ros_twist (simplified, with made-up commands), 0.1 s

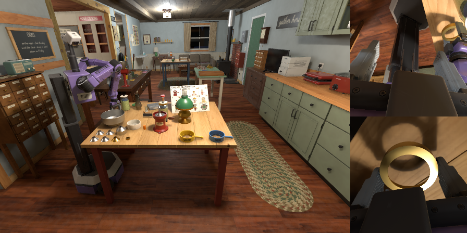R 316 -34 41, 0 0 -100, 96 29 0, 89. L 383 204 295, -34 -11 -93, 31 -95 0, 94. Base. Camera -140 -1699 730, 54 72 -43, 79 -61 -2

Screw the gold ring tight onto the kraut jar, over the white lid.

right_twist: {linear: {x: 0.059, y: 0.049, z: 0.216}, angular: {x: 0.00, y: -0.01, z: 0.68}}
right_gripper: {position: 0.073}
left_twist: {linear: {x: 0.061, y: -0.039, z: -0.091}, angular: {x: -0.20, y: 0.43, z: 0.45}}
left_gripper: {position: 0.094}
cmd_vel: {linear: {x: 0.000, y: 0.000}, angular: {z: 0.00}}
